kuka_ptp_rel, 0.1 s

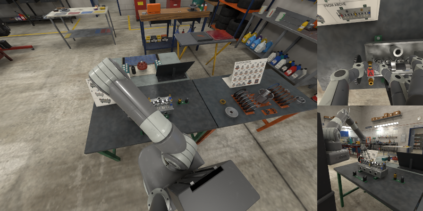R joints -31 49 -27 91 13 55 89, 653 123 198, 0 0 -100, -37 -93 0, 7, tips 0 -16 175, 30 110 168, 0 13 177, -30 110 168. Torso joints 901. Base. Head -26 55. Camera 6 125 959, 52 -26 -82, -44 -90 0

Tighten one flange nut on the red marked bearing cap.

PTP_REL {A1 -1.25, A2 0.48, A3 -1.70, A4 0.02, A5 1.51, A6 0.47, A7 5.39}
GRIP(0.0)
SET_index({index_x 0.0, index_y -2.7, index_z 1.5})
SET_ring({ring_x 0.0, ring_y -2.4, ring_z 1.6})
